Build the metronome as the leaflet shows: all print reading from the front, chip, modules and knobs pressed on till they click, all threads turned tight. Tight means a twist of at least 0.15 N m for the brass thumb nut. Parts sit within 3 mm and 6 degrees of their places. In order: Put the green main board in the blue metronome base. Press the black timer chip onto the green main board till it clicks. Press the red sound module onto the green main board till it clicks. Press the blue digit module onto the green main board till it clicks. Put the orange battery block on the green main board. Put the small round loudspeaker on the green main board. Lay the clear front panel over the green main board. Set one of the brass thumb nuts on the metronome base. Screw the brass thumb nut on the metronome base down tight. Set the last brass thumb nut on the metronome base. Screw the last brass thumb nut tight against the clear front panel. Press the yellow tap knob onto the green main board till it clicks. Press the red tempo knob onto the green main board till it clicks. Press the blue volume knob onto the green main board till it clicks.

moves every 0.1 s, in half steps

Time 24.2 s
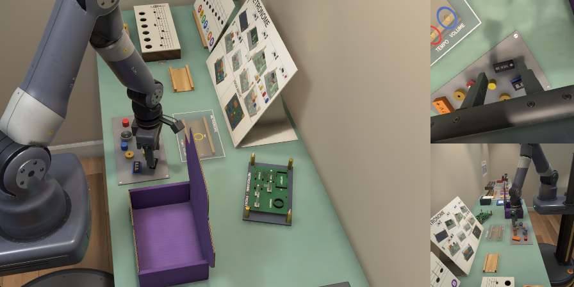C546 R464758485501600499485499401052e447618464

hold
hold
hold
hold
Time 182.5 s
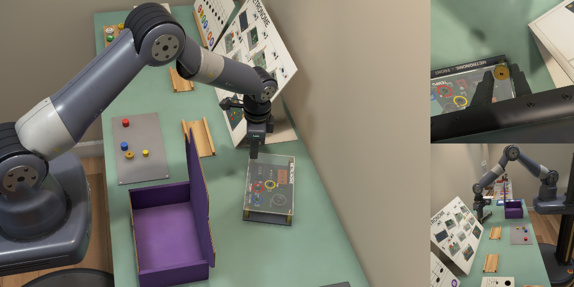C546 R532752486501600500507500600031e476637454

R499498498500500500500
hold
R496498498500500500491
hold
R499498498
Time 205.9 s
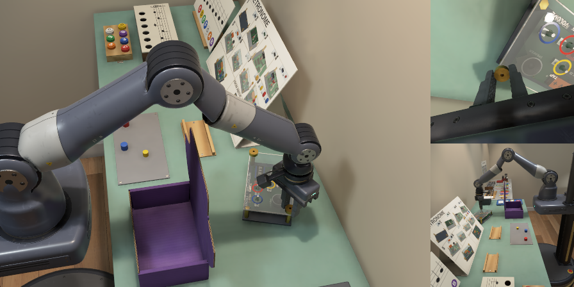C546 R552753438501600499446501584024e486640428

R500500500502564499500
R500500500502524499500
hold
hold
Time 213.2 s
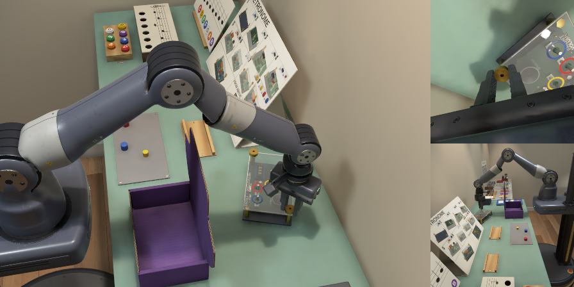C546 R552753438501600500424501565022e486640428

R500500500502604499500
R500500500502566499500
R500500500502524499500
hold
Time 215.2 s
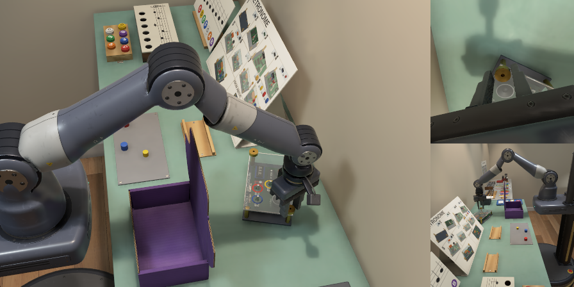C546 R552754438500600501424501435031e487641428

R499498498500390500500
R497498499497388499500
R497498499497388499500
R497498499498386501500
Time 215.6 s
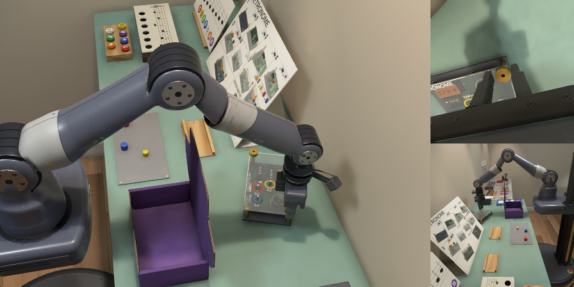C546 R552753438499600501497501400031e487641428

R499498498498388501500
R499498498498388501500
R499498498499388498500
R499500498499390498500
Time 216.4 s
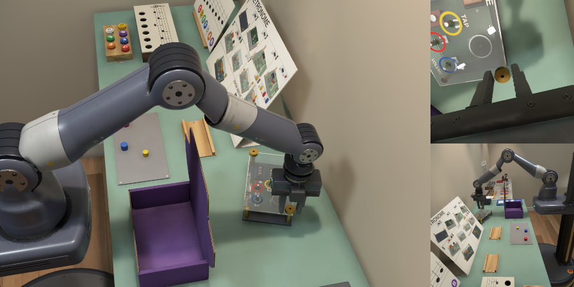C546 R552753438499600499600501507031e487641428

R499498498497388499500
R499498498497388499500
R499498498498388501500
R500500500498388501500
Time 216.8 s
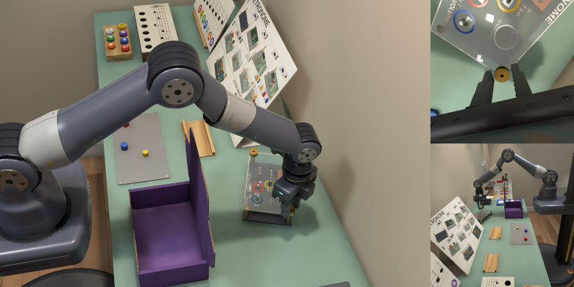C546 R552753438500600498562501579031e486641428

R500500500497388499500
R497498499499414498500
R497498499500458500500
R499498498500488500500
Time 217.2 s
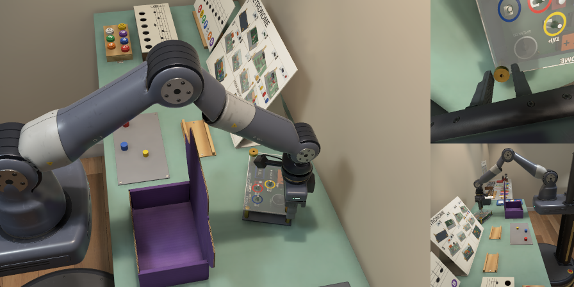C546 R552753438501600499506501600031e486640428

hold
hold
R497500499500502500491
hold
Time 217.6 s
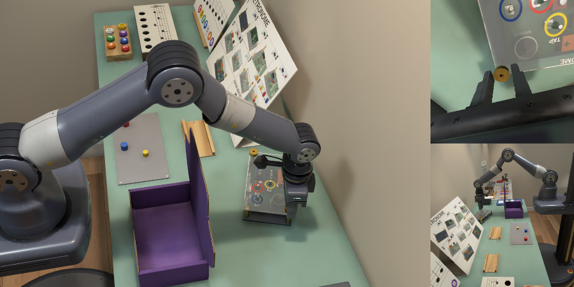C546 R552753438501600498505501600027e486640428

R499498498500500500492
hold
hold
R498498501500500500492
R498498501502526499500
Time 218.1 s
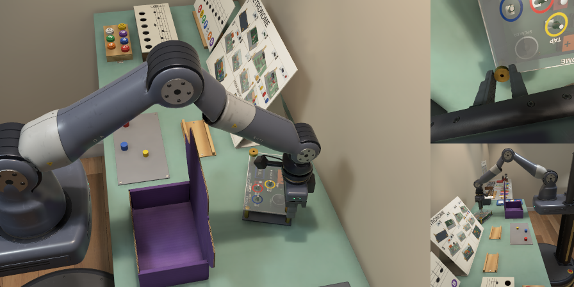C546 R552753438501600498508502600024e486640428

R498498501503570501500
R498498501503600501500
R498498501503610501500
R498498501503612498500
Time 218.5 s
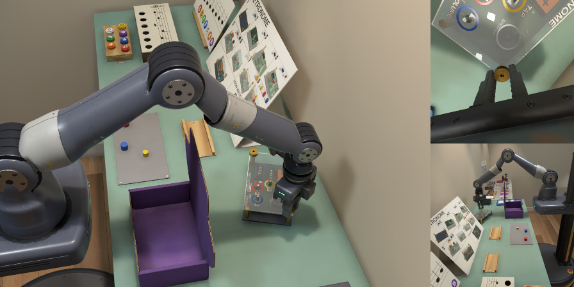C546 R552753438500600498572502569024e487641429

R498500501503612498500
R498500501503612498500
R498500501503614498500
R498500501504612499500
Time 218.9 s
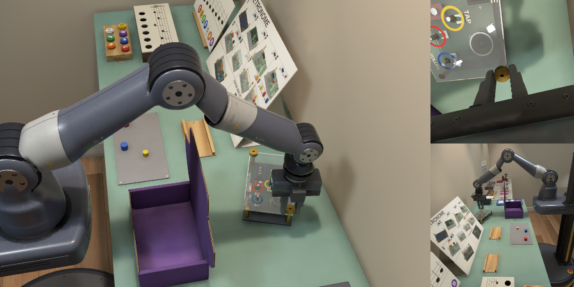C546 R552753438498600498600501493024e487641428

R498500501504612499500
R499500503502612499500
R499500503502614499500
R499500503502612499500
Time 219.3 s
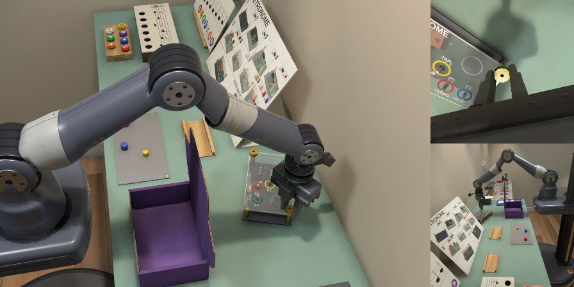C546 R552753438498600499562501422024e487642428

R499500503503614498500
R499500503503614498500
R499500503503614498500
R501500502503614498500
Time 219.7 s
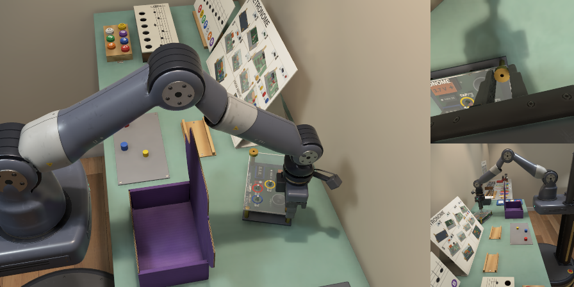C546 R552753438499600500483500401024e487641428

R501500502504612499500
R501500502504614499500
R501500502503612498500
R501500502503612498500
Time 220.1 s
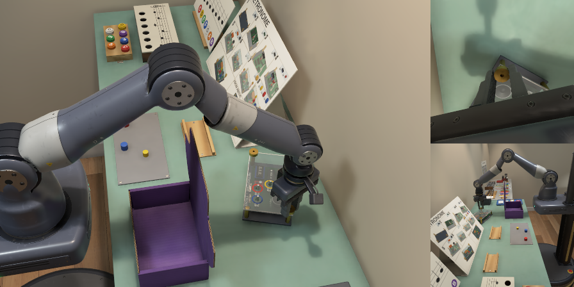C546 R552753438499600501415500447024e487641428

R501500502503614498500
R500500500502612496500
R500500500502614496500
R500500500502612496500
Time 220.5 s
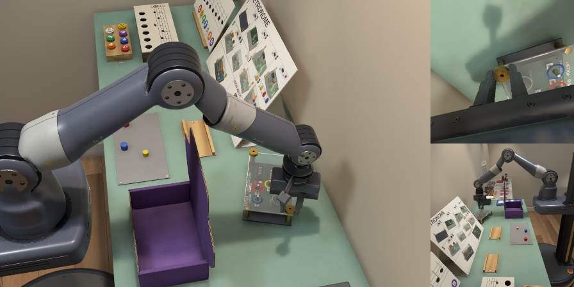C546 R552754438500600501404500528024e487641428

R500500500502612496500
R500500500502612496500
R500500500502612499500
R500500500502588499500
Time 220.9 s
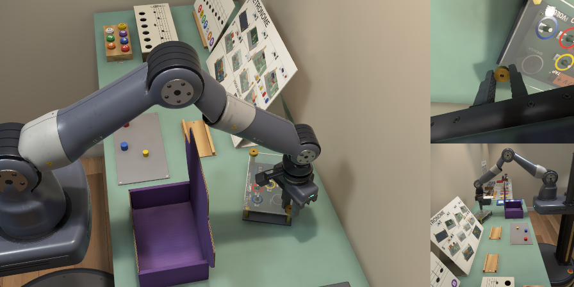C546 R552754438501600499454501589024e486641428

R500500500502542499500
hold
hold
R500500500500500500510
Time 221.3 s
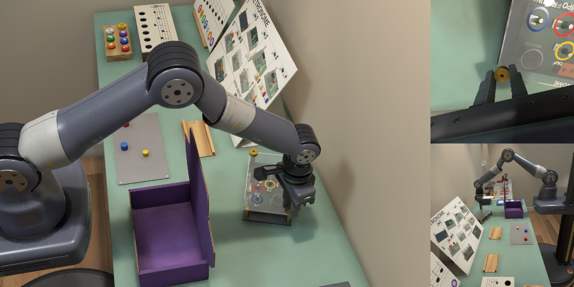C546 R552754438501600499464501593024e486641428

R500500500500500500507
hold
hold
R496496498502492499500
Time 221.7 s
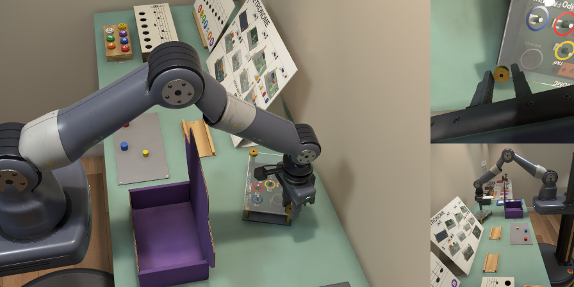C546 R552754438501600499464501593031e486641428

R497498499500452500500
R499498498499412498500
R500500500497392499500
R497498499497388499500
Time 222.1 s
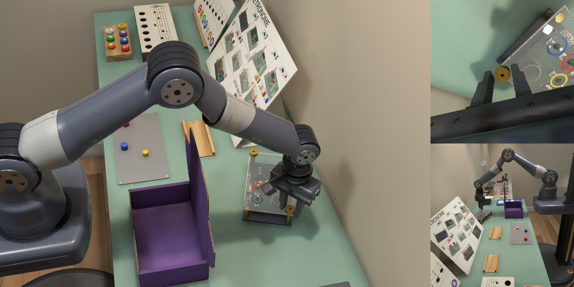C546 R552754438502600500415501553031e486640428

R497500499498388501500
R499498498500388500500
R497498499498386501500
R497498499498386501500
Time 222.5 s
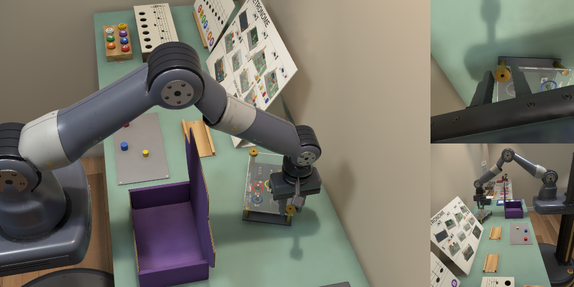C546 R552754438501600501404501472031e486641428

R498500501498388501500
R499498498500388500500
R497498499499388498500
R499498498499390498500
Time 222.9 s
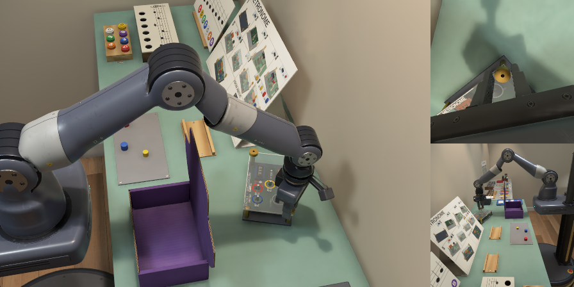C546 R552754438500600502457501410031e487641427

R497498499497390499500
R499498498498388501500
R497498499498388501500
R499500498497388499500
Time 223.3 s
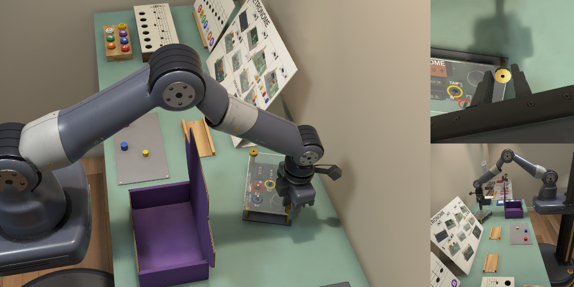C546 R552754438498600501538501407031e487642428

R499498498497388499500
R497498499498388501500
R497498499498388501500
R499500498500388500500
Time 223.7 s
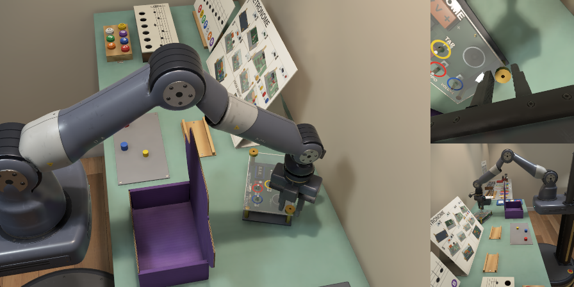C546 R552754438498600499594501466031e487642428

R499498498499388498500
R499498498497388499500
R499498498497388499500
R499500498498390501500
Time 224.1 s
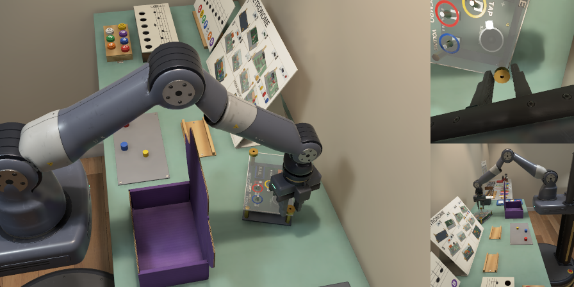C546 R552754438500600498588501547031e487641429

R499498498498388501500
R500498500500388500500
R499498498499386498500
R499498498499394498500
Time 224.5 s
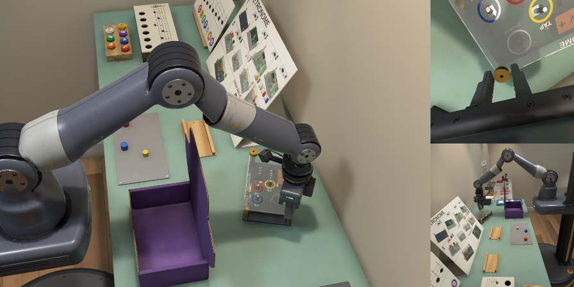C546 R552754438501600499524501597031e486641428

R499498498498434501500
R499498498500478500500
hold
R497498499500500500500
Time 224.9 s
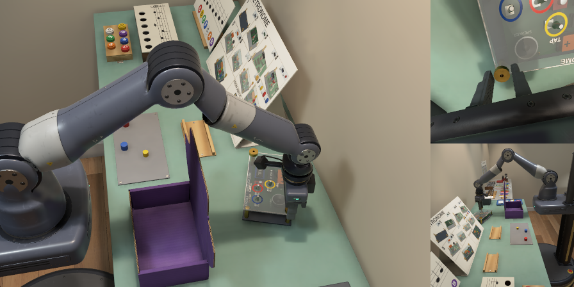C546 R552754438501600499505501600031e486641428

hold
R500500500500500500491
hold
R499498498500500500491
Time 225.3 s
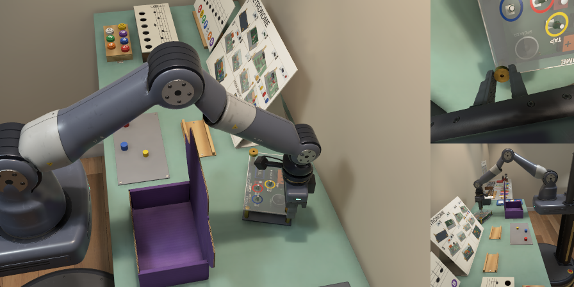C546 R552754438501600499505501600023e486641428

hold
R498498501500508500492
R497498499500546500492
R497498499502588499500
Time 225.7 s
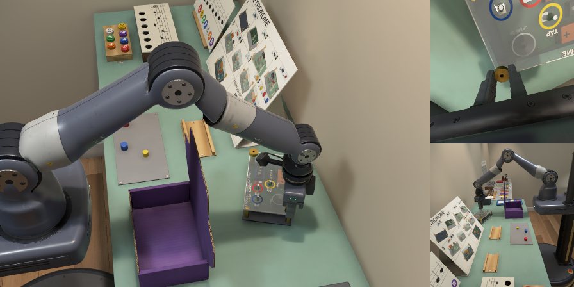C546 R552754438501600498528501596022e486641428

R497498499502608499500
R498498501502612499500
R498498501502614499500
R497498502503612498500
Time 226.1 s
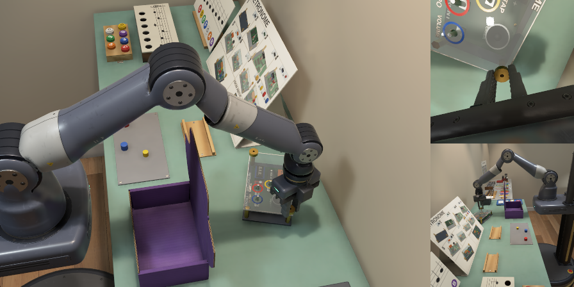C546 R552754438499600497590502543022e487642429

R498498501503612498500
R498498501503612498500
R499498503503612498500
R499498503503612498500
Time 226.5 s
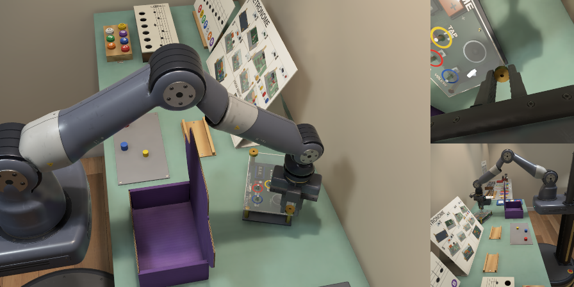C546 R552754438498600498593501463022e487642428

R499498503503610498500
R499498503503612498500
R499498503503612498500
R499498503503612498500
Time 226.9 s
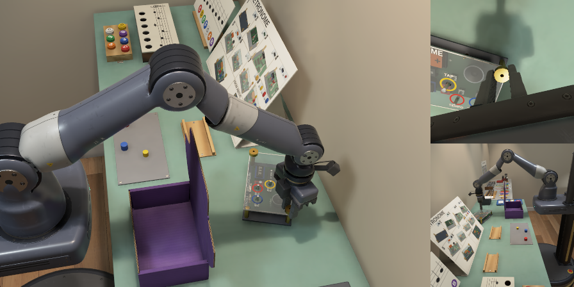C546 R552754438498600500535501406022e487642428

R501498502503612498500
R501498502503612498500
R501498502503612498500
R501498502503612498500
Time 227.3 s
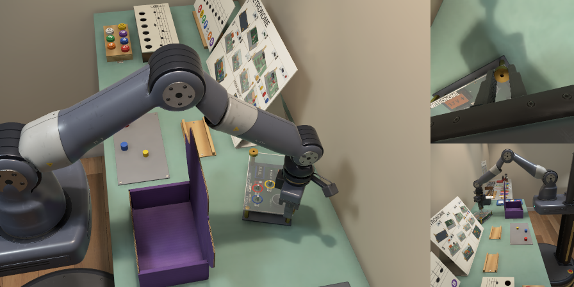C546 R552754438498600501454500411022e487642428

R501498502503612498500
R501498502502610496500
R501498502502602496500
R500498500503594498500
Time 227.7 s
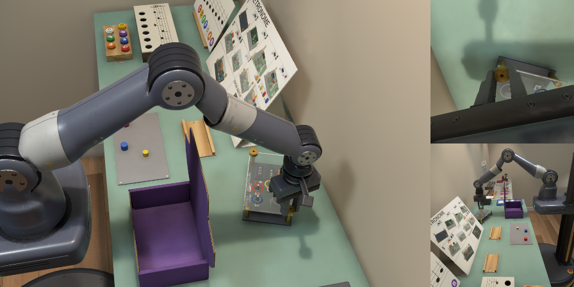C546 R552754438500600501405500468023e487641428

R500498500503590498500
R500498500503588498500
R500496500502586499500
R501496497502582499507
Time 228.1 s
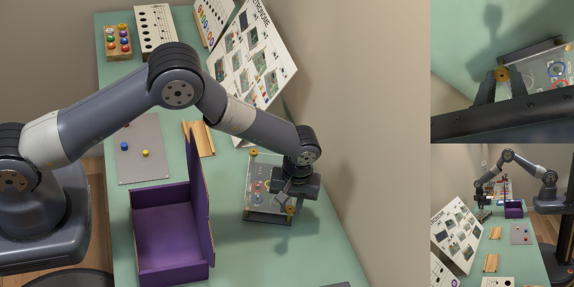C546 R552754438501600501404500530025e487641428

R499498498501554497500
hold
hold
hold
R499498498
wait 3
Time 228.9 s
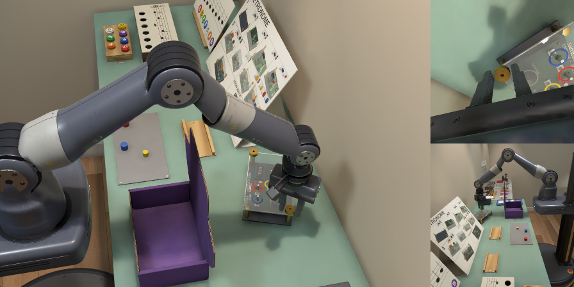C546 R552754438502600501410501544031e486640428

R497482499
R497464502500496500500
R490464517500472493500
R482474537501448484500
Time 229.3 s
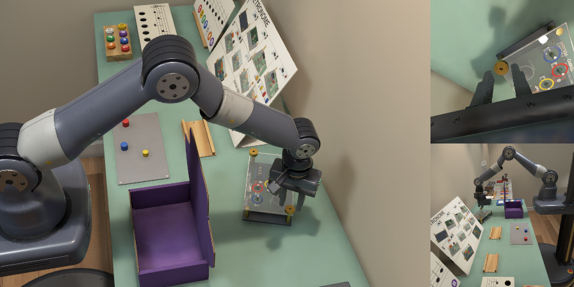C546 R552749440504600501407503536031e484636428

R474482564501434480500
R471486585499430481500
R468490595497430482500
R466492599497434482500
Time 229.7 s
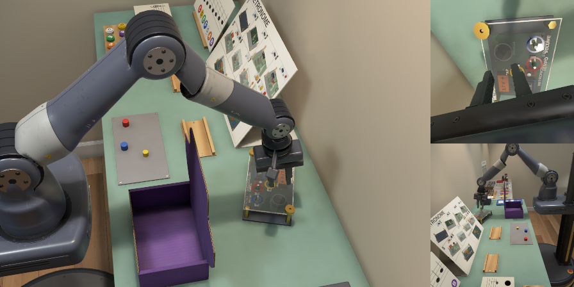C546 R546746456516599506402517487031e477629436

R460494601496436481500
R455496597496438483500
R447498592496438483500
R439500588496440483500
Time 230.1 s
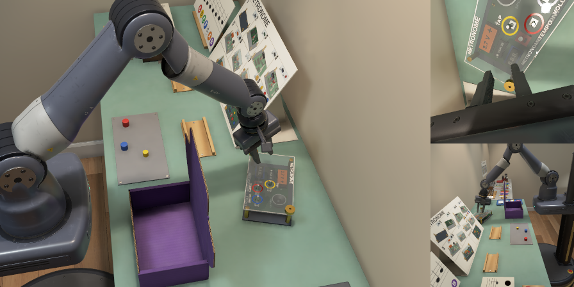C546 R536745478524596513423527443031e470625445

R431502579494440485500
R422502571493440486500
R413506560493440486500
R405506549493440486500
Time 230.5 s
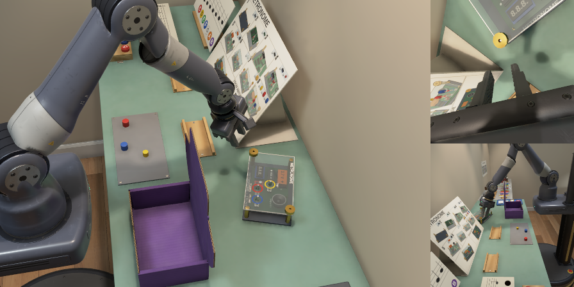C546 R520746493528594520459531414031e462621453

R398508532491442487500
R395508521489444488500
R395512509488444489500
R393512501488444489500
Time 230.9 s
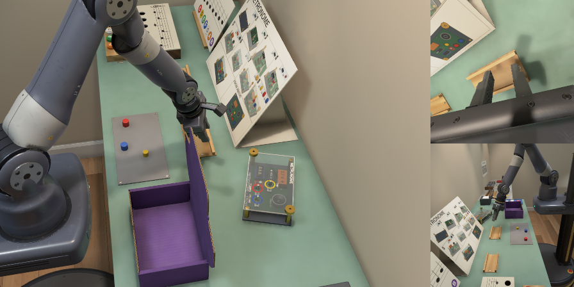C546 R497748498527593525502525403031e453617458

R392514492488444489500
R392514487488442489500
R395516485486440487500
R398518486487436485500
